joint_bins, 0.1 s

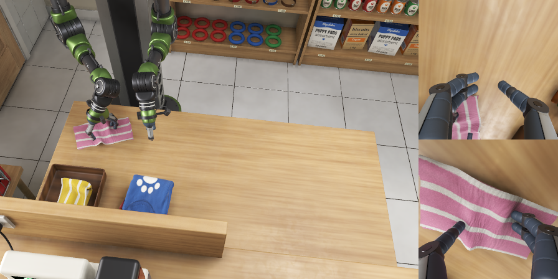R joints -43 9 82 -39 -86 -97, 454 39 18, -1 1 -100, -78 62 1, 81, tips 0 -50 146, 12 48 147, -12 49 147. L joints 2 -11 113 -12 -64 -162, 459 252 73, 0 0 -100, 95 31 0, 33, tips 0 26 146, 12 -25 147, -12 -25 147. Torso joints 673. Base. Camera 1303 589 1356, -55 -6 -83, -17 99 4

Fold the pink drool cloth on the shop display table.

128 127 129 130 134 120 154 128 128 128 128 127 128 128 128 128 128 128 128 128 128 128 68 128 128 128 128 128 128 128 128 128 128 128 128 128
